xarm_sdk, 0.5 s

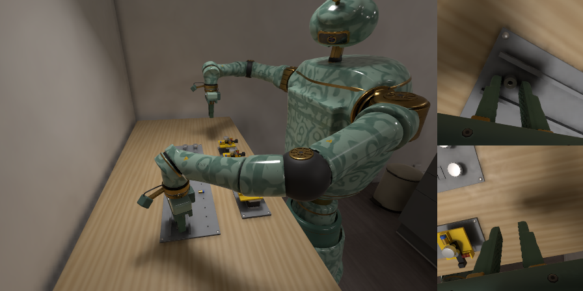R 430 -374 147, 0 0 -100, 1 -100 0, 22. L 599 189 17, 0 0 -100, 26 -96 0, 25. Base. Camera 567 620 495, -16 -87 -47, -99 17 1
right.set_servo_cartesian([430.2, -373.9, 146.9, 180.0, 0.2, 0.3])
right.set_gripper_position(172)
left.set_servo_cartesian([599.0, 189.2, 16.8, 180.0, 0.3, 15.3])
left.set_gripper_position(190)
base.move(0.0, 0.0, 0.0)

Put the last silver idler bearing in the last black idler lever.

left.set_servo_cartesian([599.2, 190.1, 14.2, 180.0, 0.2, 14.8])
left.set_gripper_position(51)
base.move(-0.1, 0.0, 0.0)
